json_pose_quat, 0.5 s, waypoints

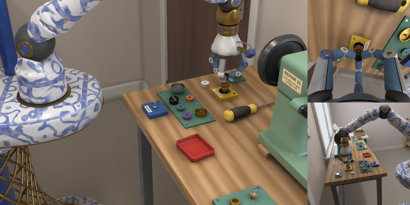R 605 -16 60, 1 0 -100, -100 -6 -1, 14, tips 0 -16 132, 13 7 132, -13 7 132. Base. Camera 306 -1210 738, 6 85 -53, 100 -8 -3
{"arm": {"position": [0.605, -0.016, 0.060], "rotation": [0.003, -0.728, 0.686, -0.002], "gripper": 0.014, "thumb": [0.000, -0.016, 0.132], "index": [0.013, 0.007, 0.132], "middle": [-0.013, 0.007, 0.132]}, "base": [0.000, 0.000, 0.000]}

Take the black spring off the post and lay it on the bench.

{"arm": {"position": [0.593, -0.006, 0.089], "rotation": [0.001, -0.663, 0.749, 0.000], "gripper": 0.000, "thumb": [0.000, -0.014, 0.131], "index": [0.009, 0.006, 0.129], "middle": [-0.009, 0.005, 0.129]}}
